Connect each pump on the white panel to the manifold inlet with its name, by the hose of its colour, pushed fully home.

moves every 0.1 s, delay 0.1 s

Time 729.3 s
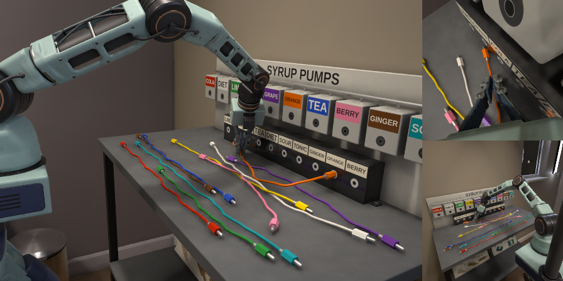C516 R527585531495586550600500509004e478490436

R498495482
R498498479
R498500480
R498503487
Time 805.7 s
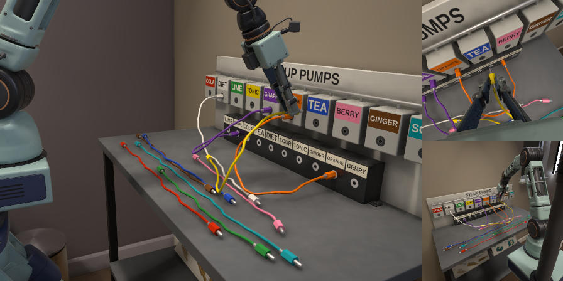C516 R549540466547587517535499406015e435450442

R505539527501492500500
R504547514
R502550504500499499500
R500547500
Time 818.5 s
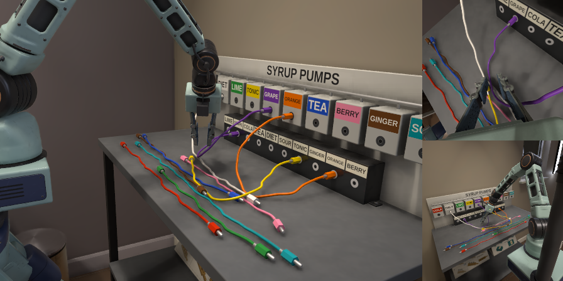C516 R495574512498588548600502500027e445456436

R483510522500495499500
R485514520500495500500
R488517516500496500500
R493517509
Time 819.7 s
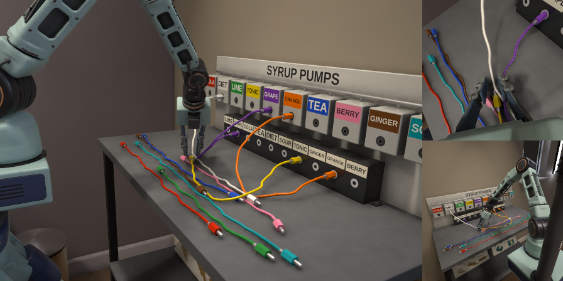C516 R488585520495587549600500509027e452462439

R500503483
R499503483
R501500486
R501500487
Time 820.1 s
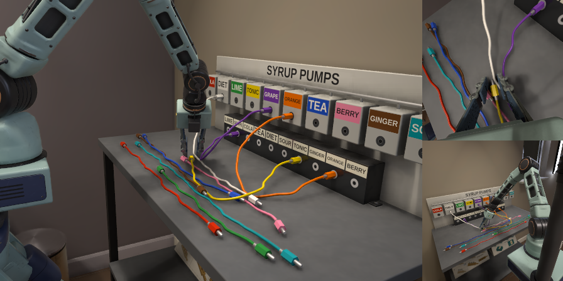C516 R488586514495587548600501509027e452461435

R502500487
R502500487
R501500488
R500500493
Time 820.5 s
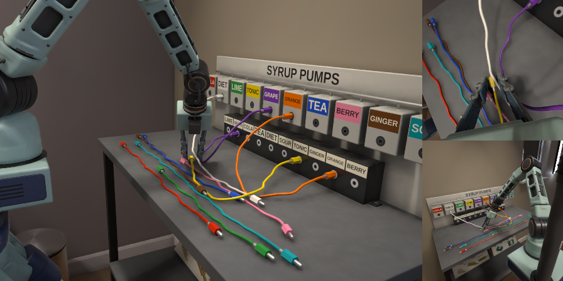C516 R489586508495588548600501509027e451461432

hold
hold
R500501498
R501501497500500500473
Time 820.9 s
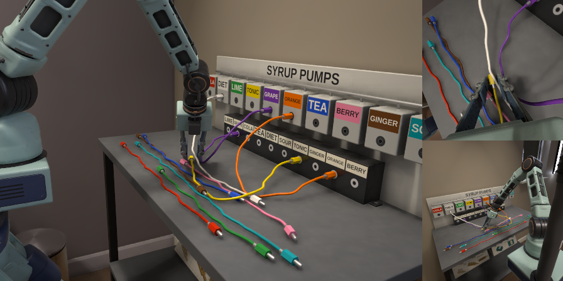C516 R489586507495588548600501509027e451461431

hold
hold
hold
hold
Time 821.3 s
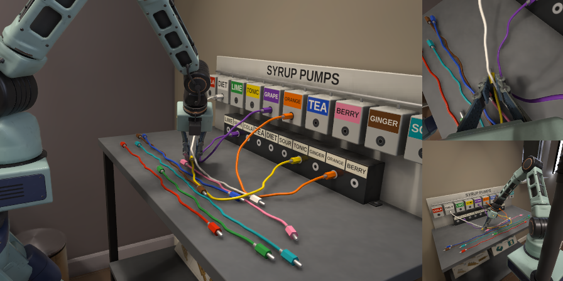C516 R489586506495588548600501509016e451461430

hold
hold
hold
R500493495
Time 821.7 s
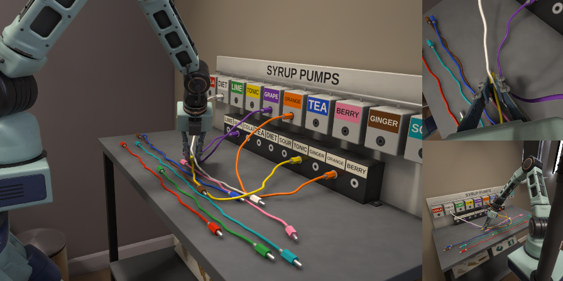C516 R489586506495588548600501509015e451461430

R501485491500501500500
R501475488500504500500
R501467488501509500500e467478498
R501461492501513500500
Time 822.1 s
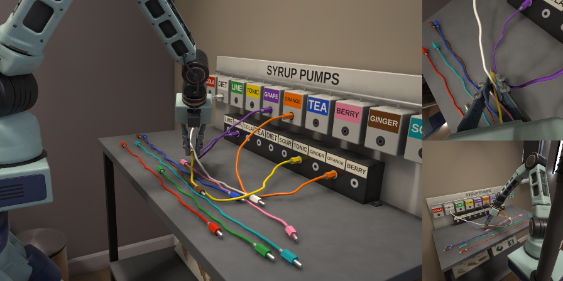C516 R489578502497588548600501504015e445457429

R501458497500516500500
R502458502500518500500
R504457505500519500500
R506458508501518500500
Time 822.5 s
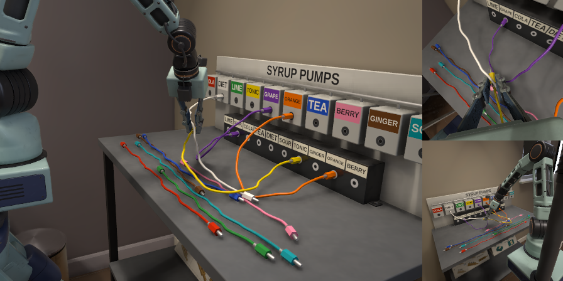C516 R490560501510587548598501479015e426446432

R508461511501518500500
R513463514501518500500
R516469517500518500500
R523479523500518500500
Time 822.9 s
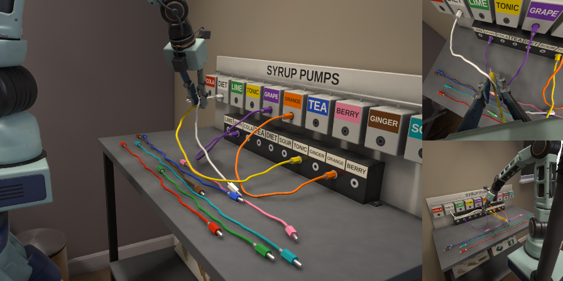C516 R494543506522587544588501453015e411442437

R528488529500519499500
R529497531501518499500
R529501531501518499500
R529506530501519499500
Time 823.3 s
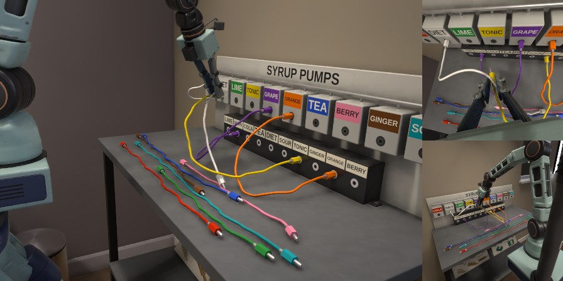C516 R506538518534587536573500431015e418444442

R528511529500519499500
R525514524500517499500
R522516519501514499500
R516514512501508499500
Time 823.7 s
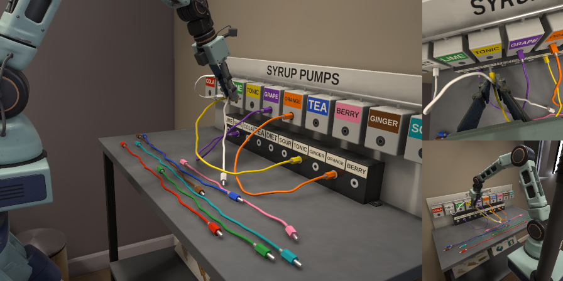C516 R518543530542587526552500415015e429449454

R511510508
R507505504500501500500
R503502501
hold
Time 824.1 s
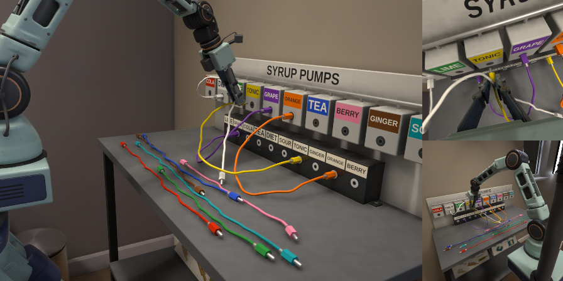C516 R523547533544586524548500412015e433453460

hold
R500500500
hold
R500501500
R502503500501500499500
R503504501501500498500
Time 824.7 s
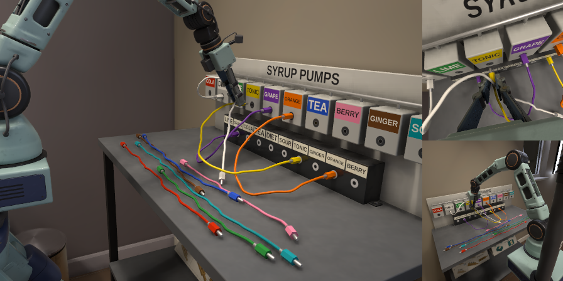C516 R523547533544586524548500412015e433453460

R504504501501500498500
R504503501501500498500
R505502502
R505500503
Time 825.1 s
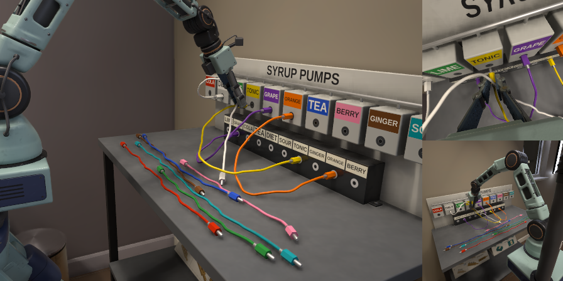C516 R525549533547585525548500412015e434454461

R505500503
R505500503
R506500503
R506500503
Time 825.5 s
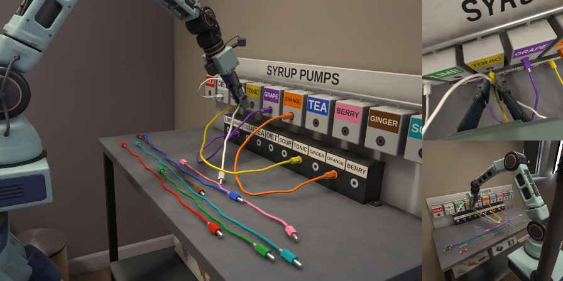C516 R527549534547585525548500412015e435455462

hold
R502500501
hold
hold
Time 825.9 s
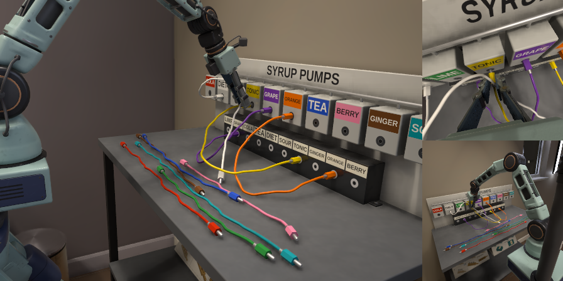C516 R527549535546585525548500412015e436456462

R506500503
R510500505
R513499507
R513499507
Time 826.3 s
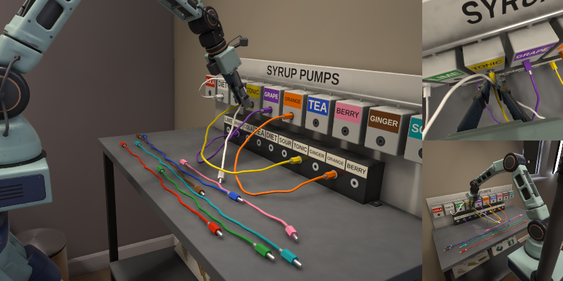C516 R528549535546585525548500412015e437456463

R516499508
R518499510e510507502
R518499509
R514499507502500497500
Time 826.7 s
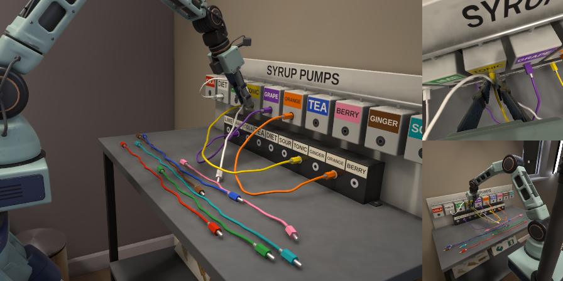C516 R530549536544586524547500412016e440459463

R510500505
R505500502
R503501501
R502500500
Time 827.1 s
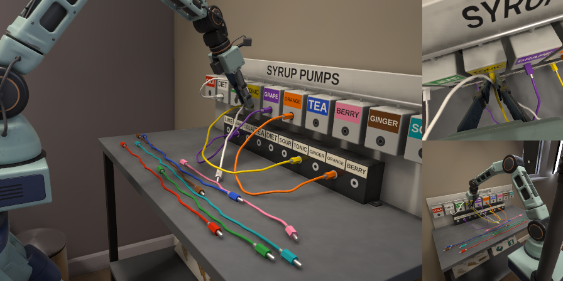C516 R530549536545586524548500412015e440458463

hold
hold
R501500500500500499540
R499500499
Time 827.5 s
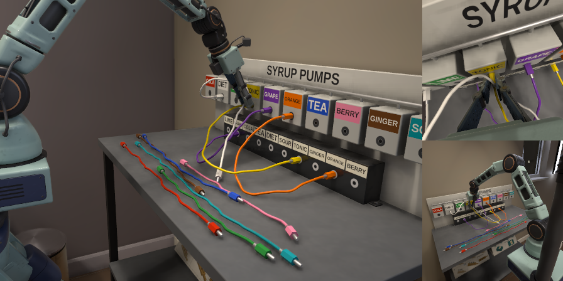C516 R530549536546585525548500412015e439457463

R496499497
R491496496
R487494494
R483492492
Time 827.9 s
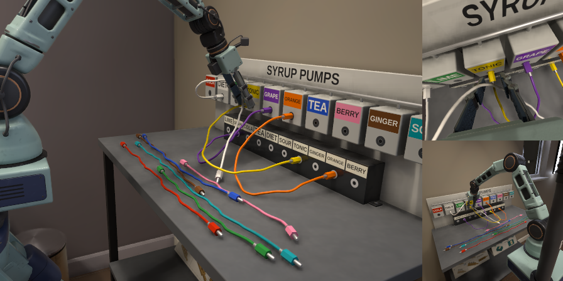C516 R528548535547585525548500412048e437456462

R480489490
R477487489
R476486489
R477486489
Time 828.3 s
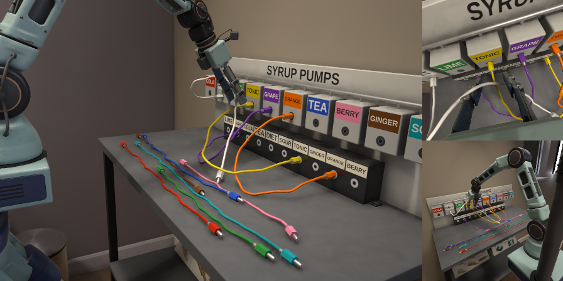C516 R519544531547585525548499412056e429450457

R477486489
R479486489
R481487491
R484489492
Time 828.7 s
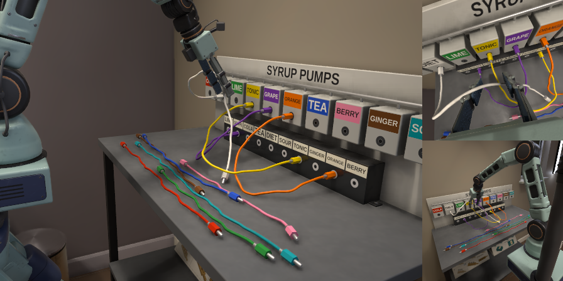C516 R509537526547584525548499412056e419445452

R489493494
R494495496
R497497498
hold
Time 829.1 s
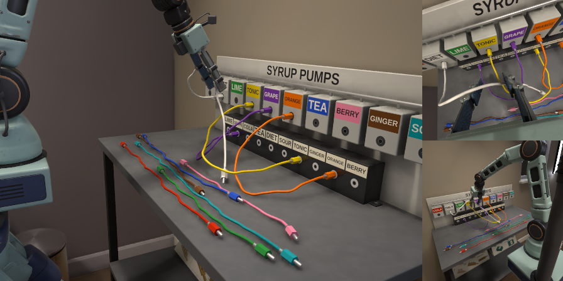C516 R504534523547585525548499412056e413443449

hold
hold
R500500500
R500500499500500501540
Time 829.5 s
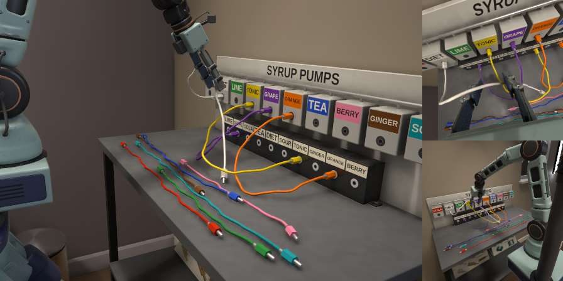C516 R504533523547585525548499412056e413443449

R500502496499500503540
R500505493497499505540
R499508489495497508538
R497509486493496511500
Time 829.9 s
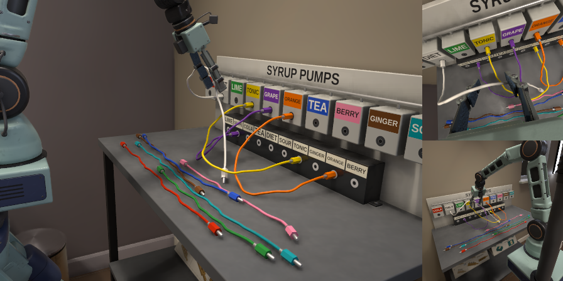C516 R504534522543587523548500412074e414443449

R496511483492495514500
R496512483491495515500
R495511484490495514500
R494510485490495514500
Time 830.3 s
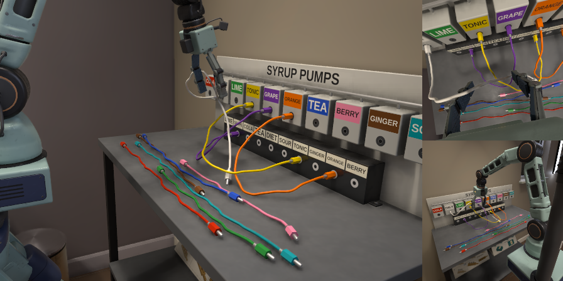C516 R502539515524596515554500416100e422446450

R493510486489494514500
R493510486489494514500
R492509487489494514500
R490508486488494513500
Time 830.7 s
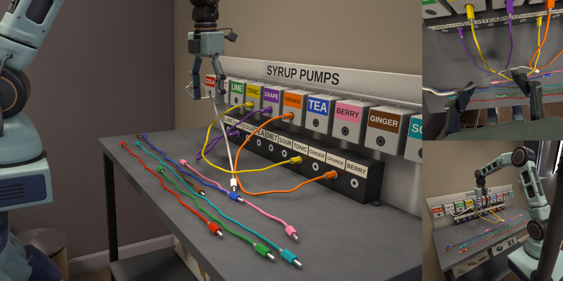C516 R499543509502600501562500421100e433451453

R489508487488494513500
R489507489488495513500
R490506489489495511500
R490505491490496509500
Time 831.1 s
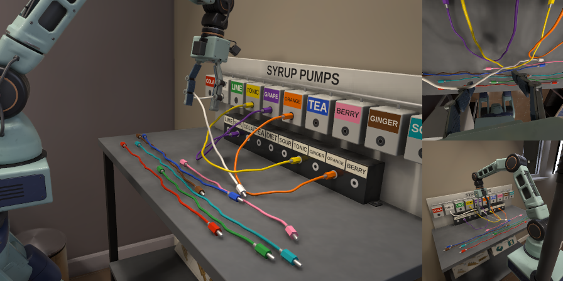C516 R494546503482597484568500427100e442458459

R492503493492497507500
R495502496495498505500
R497501498497499502500
hold
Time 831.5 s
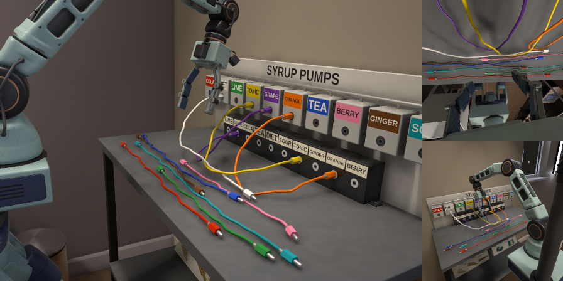C516 R491548500473592472572500431100e446463463

hold
R500501499500500501500
hold
hold
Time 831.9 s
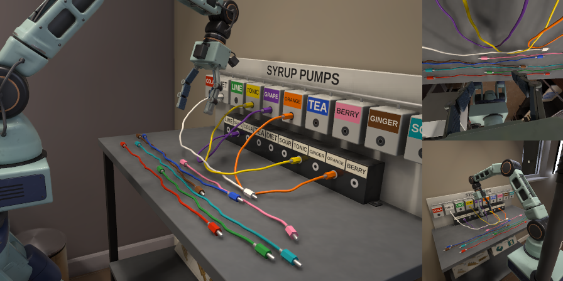C516 R490548500472591470572500431100e447463464

hold
hold
hold
hold
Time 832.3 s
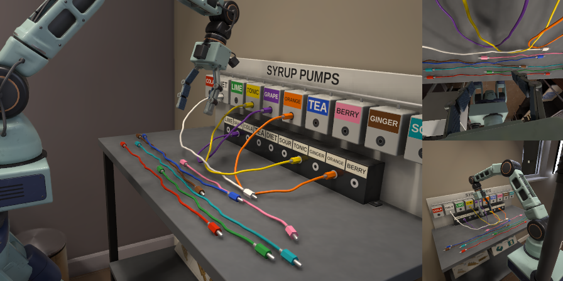C516 R490548500472591470572500431100e447463464

hold
hold
hold
hold
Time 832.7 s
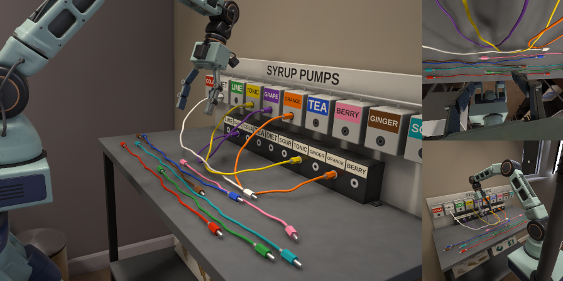C516 R490548500472591470572500431100e447463464

hold
R502501497501503499460
R505502493502506497460
R507503489504509496460
R509504486505512495460
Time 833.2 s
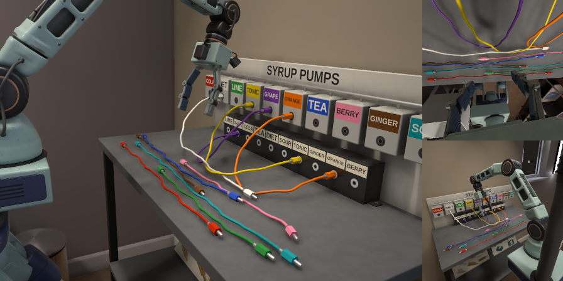C516 R491548498472592473569499428093e446462462

R511505483505515494460
R512505482505517493460
R512505482505517493500
R512505481504517492500
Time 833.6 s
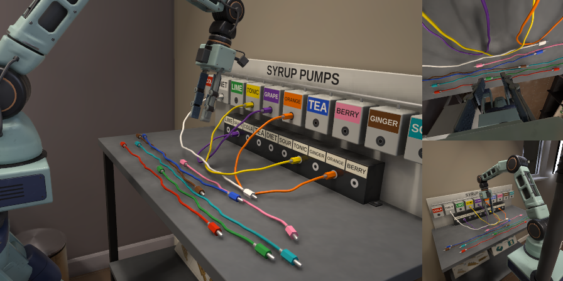C516 R496550492476596485552500415038e443458455

R511505482504516492500
R511505482503516491500
R511505482502516491500
R512505482502517491500
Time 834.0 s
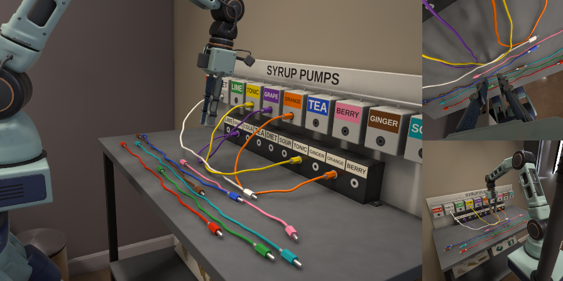C516 R500553483486599496529500404027e438453449

R512504482502517492500
R511503483501516492500
R511503483500516491500
R511503483500517491500
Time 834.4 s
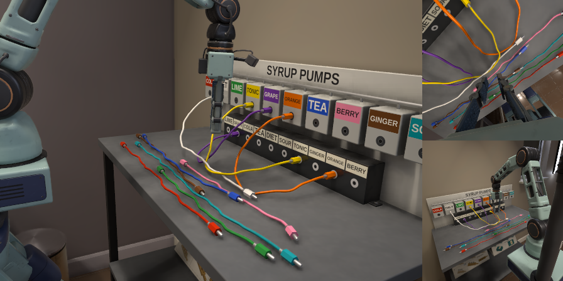C516 R505555476498600500504500400027e433450446

R511502484499516491500
R511502484499516491500
R512502483498517491500
R512503483497517492500
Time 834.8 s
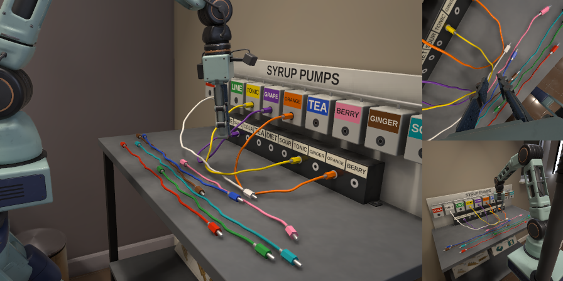C516 R510556468512599498478500402027e428448445

R511503485497516492500
R511504485497516492500
R512505484496517492500
R512508485495517492500e505503507
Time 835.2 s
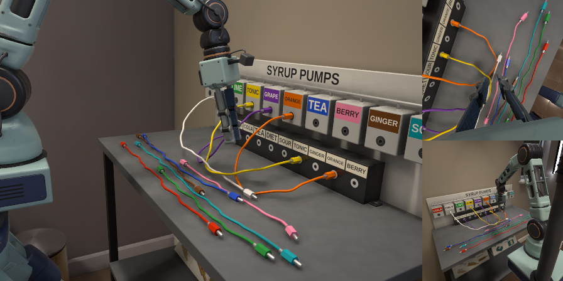C516 R515557461522597489455500411027e427447447

R511511487494517492500
R510513488494517492500
R509515491494516493500
R507517492494516494500
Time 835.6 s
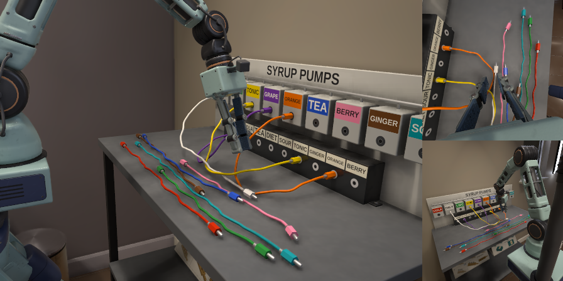C516 R520562455528593475433500425027e430449452

R506518494494515494500
R504517496495514495500
R502514498496509497500
R501511499498505498500
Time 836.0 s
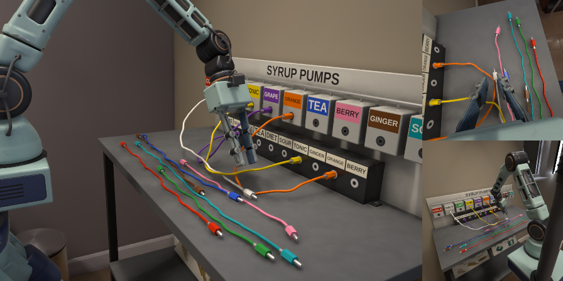C516 R523569452528588461418500442027e436455461

R500507500
R500504500500501500500
hold
hold
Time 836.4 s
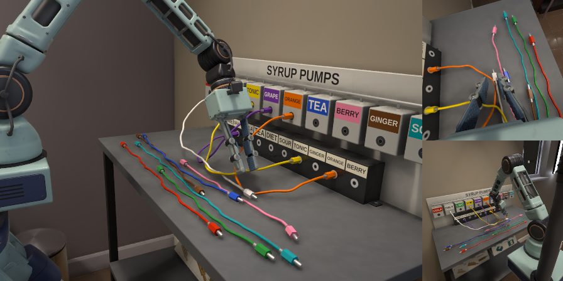C516 R523573452527587458416500446027e438457464

hold
R503502495500500500496
R507505489500500501500
R510509484500500502500
